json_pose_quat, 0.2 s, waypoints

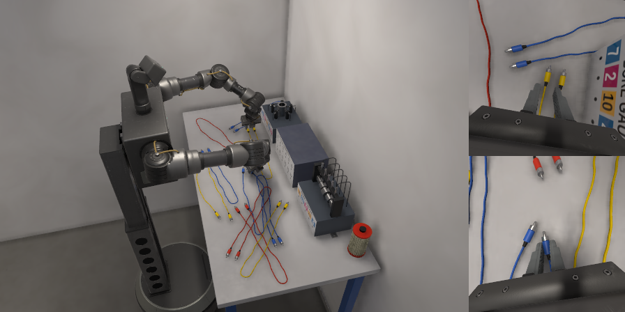R 518 52 16, -16 43 -89, 94 35 0, 13. L 597 368 62, 2 45 -89, 100 -4 0, 26. Base. Camera 145 -1315 1413, 15 72 -67, 97 -24 -4
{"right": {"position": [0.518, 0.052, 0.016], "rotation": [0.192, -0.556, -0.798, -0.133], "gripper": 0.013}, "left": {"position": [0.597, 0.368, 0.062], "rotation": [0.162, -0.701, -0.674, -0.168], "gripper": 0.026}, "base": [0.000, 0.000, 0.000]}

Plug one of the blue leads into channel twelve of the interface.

{"right": {"position": [0.518, 0.052, 0.017], "gripper": 0.000}}
